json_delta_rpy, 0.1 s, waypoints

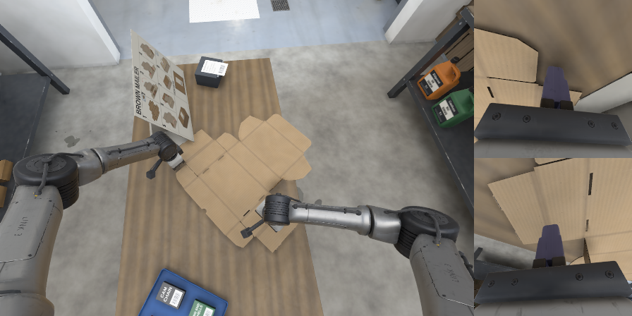R 314 -101 893, 0 1 -100, 68 74 1, 0. L 521 277 831, 0 0 -100, 68 74 0, 0. Base. Head 3 68. Camera 217 3 1669, 38 2 -93, 6 -100 0

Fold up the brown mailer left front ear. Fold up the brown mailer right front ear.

{"right": {"position": {"x": -56.1, "y": 24.3, "z": -19.1}, "rotation": {"roll": 0.0, "pitch": 0.2, "yaw": 0.6}}, "left": {"position": {"x": 0.1, "y": -0.3, "z": -0.2}, "rotation": {"roll": -0.1, "pitch": -0.2, "yaw": 0.1}}, "base": {"forward": -0.4, "left": -0.1, "turn_left": 0.0}}
